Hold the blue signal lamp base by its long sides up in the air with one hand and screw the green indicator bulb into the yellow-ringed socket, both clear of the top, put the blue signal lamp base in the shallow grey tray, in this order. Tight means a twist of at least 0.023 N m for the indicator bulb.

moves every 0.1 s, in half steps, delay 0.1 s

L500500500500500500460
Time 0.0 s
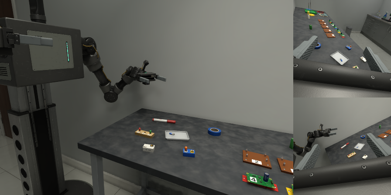C514 R426493385579507562561505421110e312493322 L516536487557508418418500443110e436573560

L505506486502498504460
L511518463503494512460
L519532435506490523500
L524542414510488529460
L529548404514486533470
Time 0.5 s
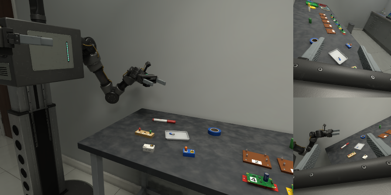C514 R426493386579507561561505421110e312493322 L519541477560517422421493439073e440574555

L527550400513484535500e565492409
L527550400513482535500e558490398
L523550399514482533500e546488391
L522550397514480529500
L519552399514478525500
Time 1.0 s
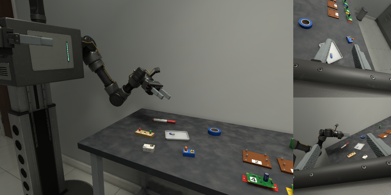C514 R427493385579507561561505421110e312493322 L526554451561544434436479426050e454572531

L513552399516478521500e517486433
L507552400519476517500e546468471
L505550408519474511500e575446489
L502552416520472507500e584430476
L502552420520472503500e572426447
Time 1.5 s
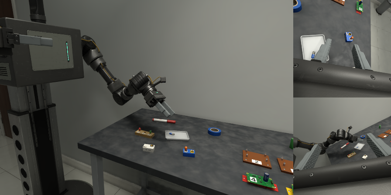C514 R426493385579507561561505421110e312493322 L528567425565562456456483412050e464565515

L498552418520470501500
L496546419520472499500
L497534434516478499500
L497522454512484501500
L498512478506492500500
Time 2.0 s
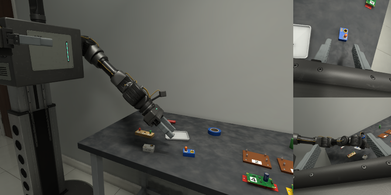C514 R426493385579507561561505421110e312493322 L528579406571568483478499402050e475548494

hold
hold
hold
R500500500 L516520497500500500494
L533542492
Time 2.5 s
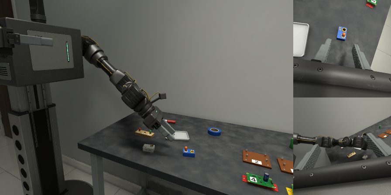C514 R427493386579507562561505421110e312493322 L528580404572568486480500402050e474546488

L547556491
L549560492
L543550493498500500500
L530536496
L518518495
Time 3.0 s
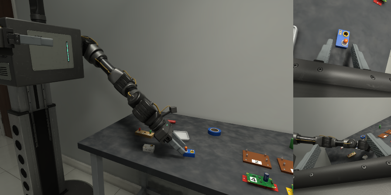C514 R427493385579507561561505421110e312493322 L539593402572568486481500402044e472543482

L510510499
hold
hold
hold
L500500500500500500460
L500500500500500500460
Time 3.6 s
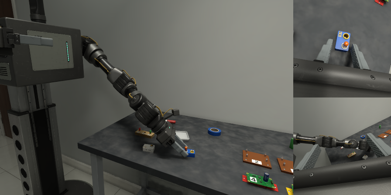C514 R427493385579507562561505421110e312493322 L541595402572568486481500402044e471542480

L500500500500500500460
hold
hold
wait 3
R516516505500496500460 L496476502
R533536508500490502460 L492448503
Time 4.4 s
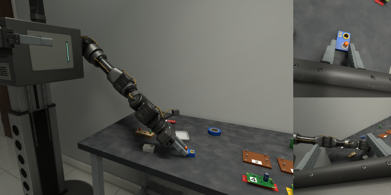C514 R427493385578507562561505421110e312493322 L541595402572568486481500402029e471542480

R553556512500484504460 L488422505498506500500
R567568515500480504460 L481412507496512500500
R573574517502480504460 L471422508494522500500e512524557
R575576520502478506471 L465444509492532499500
R573576519500478506500 L465466509490538497500
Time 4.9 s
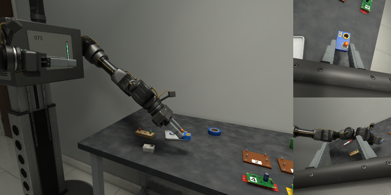C514 R442510389567508573573508432057e332510319 L535576403570567475469497405029e476544490

R573578517500478504500 L465476507488538497500
R573578515500480504500 L465484507488538499500
R573578515500480506500 L463486507488540499500
R573576517500480506500 L463486507488540497500
R573578517500478506500 L463486507488540497500
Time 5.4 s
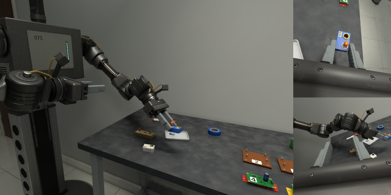C514 R461530393551510585585511448050e358524323 L526571405557562447439489421029e473553504

R573576515500478504500 L463486507490538499500e490518531
R573576515500480504500 L461486507490538499500e494514528
R571574515498480504500 L461486507488540499500e502506532
R567570513498482506500 L461486509488540499500e507498535
R555556510500486504500 L459484511488540499500e510494533
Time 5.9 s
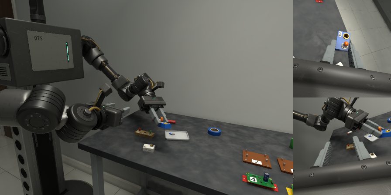C514 R482551397531512594593515467050e394524336 L515567407534554423415483451029e472557515

R537540509500490502500 L459484511490538499500
R520522503 L457484511490540499500
L457484511488540499500
L457484511488540497500
L459484513488538497500
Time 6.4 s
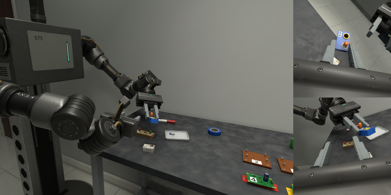C514 R487557398526512596595516472050e404522343 L506563410509547412404481480029e475556521

L461484513488540499500
L461486513490540499500
L459484513490538499500
L461486513490536499500
L469488512492528499500
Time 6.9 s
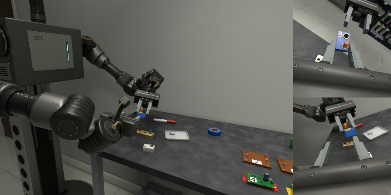C514 R487557398527512596595516472050e403522343 L495560414479538410403483515029e478552524

L479492510494520500500
L490494505496510500500
hold
hold
hold
hold
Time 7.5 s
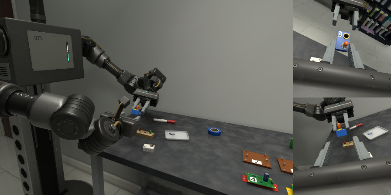C514 R487557398527512596595516472050e403522343 L492558415468535412405484528029e480549524

R505502520498500502494
R511504541
R514506553500498500500
R514506553500498500500
R511506545
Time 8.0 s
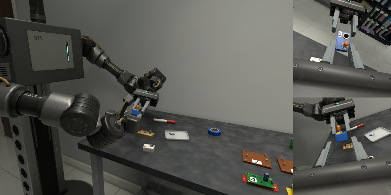C514 R489557406526513596595516472044e405524345 L492558415468535412405484528029e480549524

R508504531
R505502518
R503500510
hold
hold
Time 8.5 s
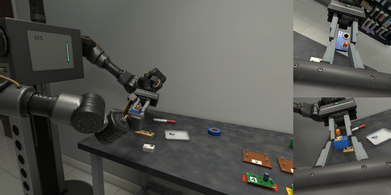C514 R491558413526513596595517472044e408525348 L492558415468535412405484528029e480549524

R500500500500500500460
R498500500500500500460
R498500500500500500460
R500500500500500500470
hold
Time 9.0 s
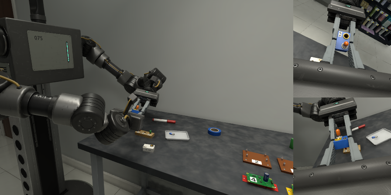C514 R491558413526513596595517472029e407526348 L492558415468535412405484528029e480549524

hold
hold
hold
L500500500500500500521
hold
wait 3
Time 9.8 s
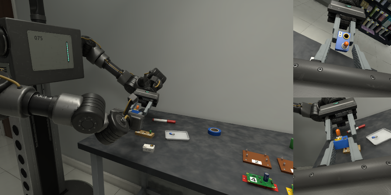C514 R491558413526513596595517472029e408526349 L492558415468535412405484528050e480549524

hold
L503496512
L510488533
L518484549506498500500e515478543
L524486556516490501500e518470549
L523494548524484502500e521466542
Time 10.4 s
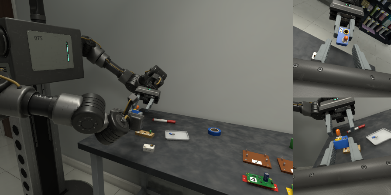C514 R491558413526513596595517472029e408526349 L495556422469538413405483526050e482548529

L518506531530482504500e524460528
R496500500500506500500 L513514517532480504500e525460510
R494500502498514502500 L511516511534480504500e526458500
R488500503496524502500 L509516511534480504500e529454494
R483498507496532502500 L511514511534480503500e531446490
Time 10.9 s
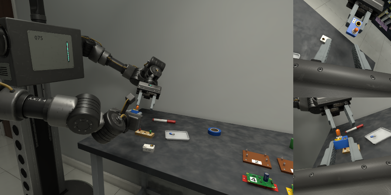C514 R490558413532515594593517466029e404528347 L499558429482560422403475503050e488538535

R479500507496538502500 L509516513534478503500e531440488
R480498505496540502500 L509514513532478502500e531434484
R480498505496540502500 L511514515532480504500e530432478
R480500505494540504500 L511514515534480504500e528428470
R482500505494540504500 L509514515534480504500e525426464
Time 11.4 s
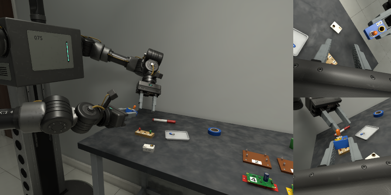C514 R485558415561520577575516436029e385540341 L502562432493580440406475478050e495522532

R480500505496540502500 L509512515534480503500e521426457
R478500504496540502500 L509512515534480503500e517426453
R478500504494540504500 L509512515534478503500e512430447
R478498504494540504500 L507510517534478504500e506434444
R478500504494540502500 L507510517534480504500e503432436
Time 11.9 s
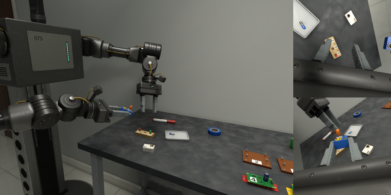C514 R480558416583525550548514413029e373550342 L504566436500594465413483454050e500504521

R480502503496536502500e479546539 L507514517534480504500e497436434
R484500501496526502500e483536535 L507516517534480503500e491444431
R490498501498516502500e490522527 L507528515532480502486e487458429
L505550512528482502500e485478431
R500502500500502500500 L505558508520488501500e488494445
